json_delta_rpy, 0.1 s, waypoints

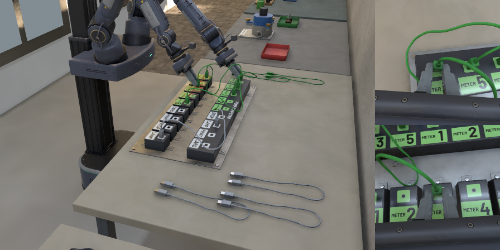R 536 -257 79, 57 1 -82, 0 -100 -1, 15. L 696 -117 80, 68 -15 -72, -21 -98 1, 15. Base. Camera 1011 -1706 754, -29 81 -50, 94 33 0

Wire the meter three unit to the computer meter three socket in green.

{"right": {"position": {"x": 0.0, "y": -0.1, "z": -8.1}, "rotation": {"roll": -0.8, "pitch": 0.2, "yaw": 0.1}, "grip": 0.00}, "left": {"position": {"x": -0.9, "y": 0.5, "z": -7.8}, "rotation": {"roll": -0.5, "pitch": -0.9, "yaw": 0.0}, "grip": 0.00}, "base": {"forward": -0.5, "left": 0.1, "turn_left": 0.0}}
